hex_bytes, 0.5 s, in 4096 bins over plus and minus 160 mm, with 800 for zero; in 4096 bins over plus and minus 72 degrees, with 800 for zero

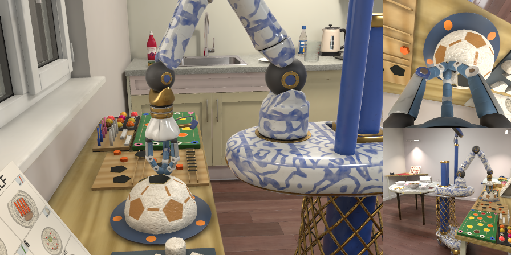R -84 424 939, 0 100 -1, -13 -1 -99, 0, tips 0 -6 147, 9 4 147, -7 4 147. Base. Camera 536, -1 31 95, 100 2 0

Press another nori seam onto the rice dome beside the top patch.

7FB7E27D7800800800FFF8008008008008008007FA80E7FD800800800
